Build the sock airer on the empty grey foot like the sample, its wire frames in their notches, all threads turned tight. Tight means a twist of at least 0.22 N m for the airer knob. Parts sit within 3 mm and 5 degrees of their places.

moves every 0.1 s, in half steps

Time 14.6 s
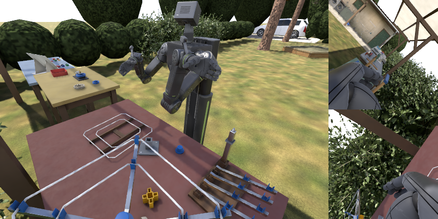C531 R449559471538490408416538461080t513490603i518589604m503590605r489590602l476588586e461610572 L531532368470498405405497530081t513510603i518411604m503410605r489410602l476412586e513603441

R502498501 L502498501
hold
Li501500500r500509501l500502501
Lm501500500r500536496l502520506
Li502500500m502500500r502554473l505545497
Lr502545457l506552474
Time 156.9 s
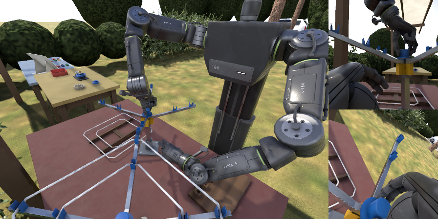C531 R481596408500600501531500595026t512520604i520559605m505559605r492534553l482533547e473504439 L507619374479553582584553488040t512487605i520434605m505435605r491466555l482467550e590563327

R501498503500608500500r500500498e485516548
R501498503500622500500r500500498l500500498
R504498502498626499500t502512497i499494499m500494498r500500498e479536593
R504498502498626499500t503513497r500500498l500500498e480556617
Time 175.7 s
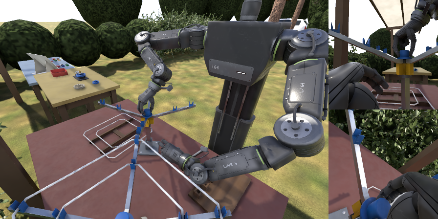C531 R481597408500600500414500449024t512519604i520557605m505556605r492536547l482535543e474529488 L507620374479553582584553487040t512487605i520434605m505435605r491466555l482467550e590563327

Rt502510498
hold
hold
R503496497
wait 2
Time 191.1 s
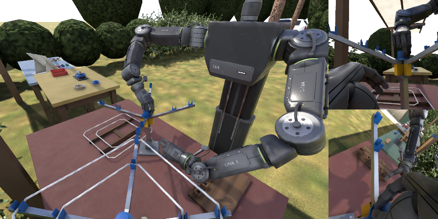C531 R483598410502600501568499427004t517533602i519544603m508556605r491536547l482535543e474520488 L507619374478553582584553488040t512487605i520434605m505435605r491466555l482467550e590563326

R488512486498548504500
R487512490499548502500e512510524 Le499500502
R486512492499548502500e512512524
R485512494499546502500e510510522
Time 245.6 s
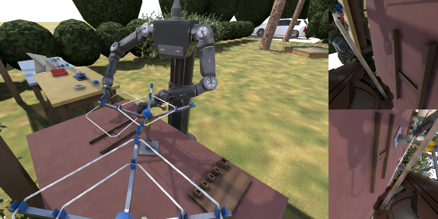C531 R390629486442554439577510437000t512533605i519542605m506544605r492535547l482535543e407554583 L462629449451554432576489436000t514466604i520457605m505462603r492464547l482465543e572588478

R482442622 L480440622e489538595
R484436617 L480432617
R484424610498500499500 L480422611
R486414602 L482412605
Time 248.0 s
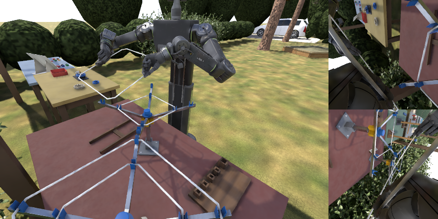C531 R412553459438557445572512431000t513535604i519542604m505539602r492536547l482535542e401544566 L482554416447557437572491431000t514467604i520458605m505462603r492464547l482465543e582558449

R590506397 L578502390e529484499
R594516403496504500500 L585510394497504501500e525488502
R602524410496504500500 L591520401497504501500
R609532420496504500500 L596528410496504500500
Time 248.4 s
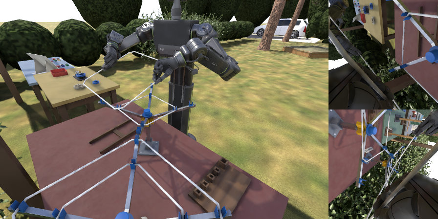C531 R427555442437556446570511429000t513535604i519542604m505539603r492536547l482535542e408552543 L495555397444555438570491429000t514467604i520458605m505462603r492464547l482465543e587556449

R608538432496504500500 L594534424496504500500
R600538446 L586534438
R580534464497502501500 L568528457498504499500
R555524477 L546520473500502500500
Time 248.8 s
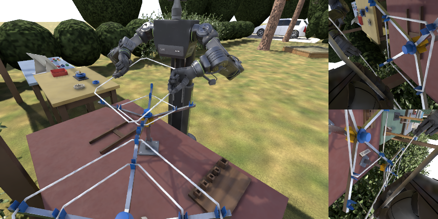C531 R443561431435555447568510428000t513535604i519542604m505539603r492536547l482535542e418558529 L510560385443554438568489428000t514467604i520458605m505462603r492464547l482465543e592555450

R532516490 L522512488
hold
hold
L498500506
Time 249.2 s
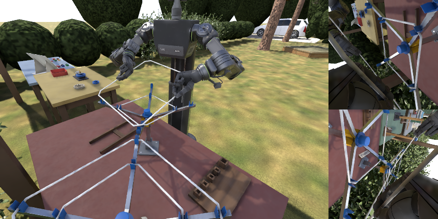C531 R446562430435554447568510427000t513535604i519542604m505539603r492536547l482535542e420560527 L514562383442554439568489427000t514467604i520458605m505462603r492464547l482465543e592555450

hold
hold
R506514502 L498512506
R505524504 L498524506
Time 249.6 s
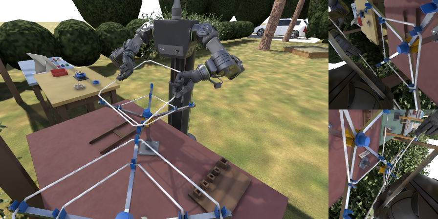C531 R447563430435554447568510427000t513535604i519542604m505539603r492536547l482535542e420560527 L514562383443554439568489427000t514467604i520458605m505462603r492464547l482465543e592555451

R505536504500502500500 L498534506
R505538504 L498536506
R506542507 L499540508
R508542508 L502542512
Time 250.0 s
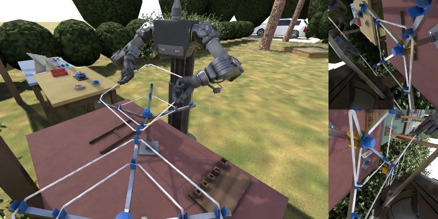C531 R447569430434554447567510427000t513535604i519542604m505539603r492536547l482535542e421563529 L514569383443554439568489427000t514467604i520458605m505462603r492464547l482465543e593557452

R507544509 L503542514
R509544510 L503542514
R507542509 L502540512
R505542509 L500538511
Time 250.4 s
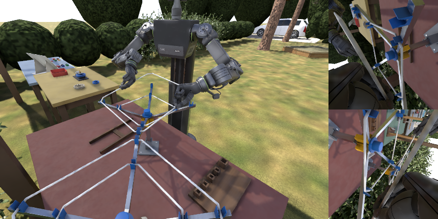C531 R448575431434554448567510427000t513535604i520542604m505539602r492536547l482535542e422566531 L515576384442554439568489427000t514467604i520458605m505463603r492464547l482465543e594560454

R504540506 L499536508
R502538505 L498534506
R503536503501498498500 L498534506
R503532503 L498532506
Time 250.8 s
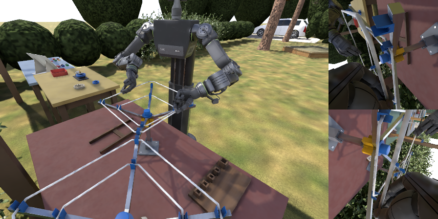C531 R448582432434554447567510427000t514535604i520543605m505539602r492536547l482535542e423569533 L515582385442554439568489427000t514467604i520457605m505463603r492464547l482465543e593562456

R503524503 L498522506
hold
hold
hold
Rt500509497 Lt500492497i499504498
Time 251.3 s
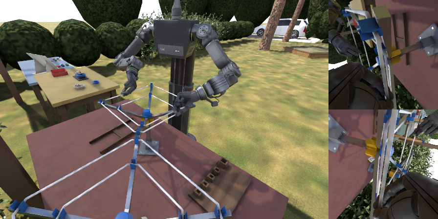C531 R448584432435554447568510427000t514535605i520544605m505538602r492536547l482535542e424569534 L515584385442554439568489427000t514467604i520457605m505463603r492464547l482465543e593563457

Rt500503499i500498499 Lt500497499i500501499m499500500
R501504503t500499500i500501500 Lt500501500i500499500m500499500
Rt500499500i500502500m500502500 Lt500501500i500498500m500498500
Rt500499499i500502500m500503500 Lt500502500i500498500m500497500
Rt500498500i500503500m500505501 Lt500502500i500497500m501496501
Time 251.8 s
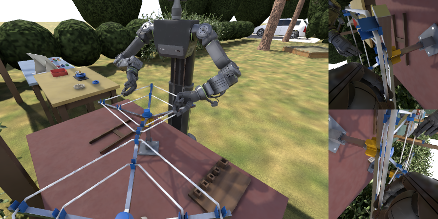C531 R449584432435555447568510427000t514532605i520546605m505538601r492536547l482535542e424570534 L515584385442554439568490427000t514469604i520455605m505462602r492464547l482465543e593563457

Rt499495500i500506500m501510502r500499501l500499501 Lt499506500i500493500m501490501r500501501l500500501
Rt499488500i500511501m501519504r500499504l501498502 Lt499513500i500488500m501480502r500500503l500501503
Ri500510501m501523504r500499503l500499503 Lt499510501m502476503r500501504l500501502
Ri500507500m500521503r500499505l501498504 Lt499505500m501476503l501502504
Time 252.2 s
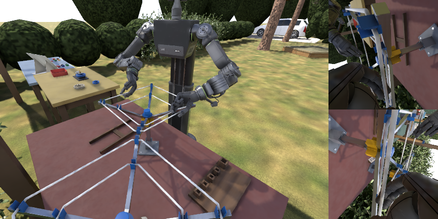C531 R449585432435555447568510427022t513522605i520556606m506558605r492535550l482534545e424570534 L515585385442554439568490427024t513479604i520444605m506442604r492465550l482466545e593564457

Rt500497500m500506501r500499504l500499505 Lm499494501r500502504l500500503
Rm500498500r500499504 Lm499503501r500501504
Rm500495500 Lr500501503l500500502
Rr500500502l500500501 Li499499500
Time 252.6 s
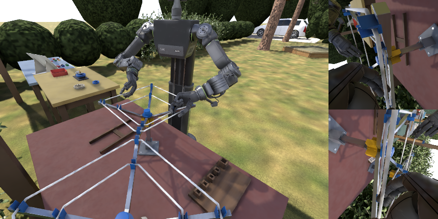C531 R449585432435555447568510427026t513520605i520558605m505559605r492534555l482533549e424570534 L515584385442554439568490427025t513479604i520442605m505441605r492466554l482466549e593564457

Lr500500501
Rm500499500 Lr500500501l500500501
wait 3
L498498504
R497500503
Re494494498 L496498505
hold
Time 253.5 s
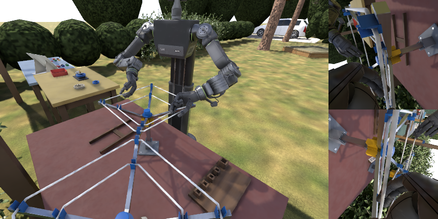C531 R448585432435555447568510427025t513520605i520558605m505558605r492534556l482533549e424569534 L515585385443554439568490427025t513479604i520442605m506441605r492466555l482467550e593564457

R498498504
hold
hold
R511488511t500496500i500505500m500505500 L510488513t500505501i500496501m500496500
R520478519 L519478523
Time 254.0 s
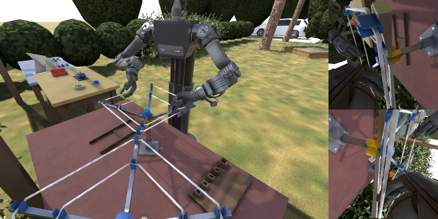C531 R448585432435555447568510427026t513520605i520558605m505559605r492534556l482533549e423569534 L515584385443554439568490427026t512480604i520441605m506441605r492466555l482467550e593564457

R528464527m500504500 L526464530e539484510
R530452527 L525452530t500502500i500499500e540478508
R521438522 L519438523
R514430514 L511428515
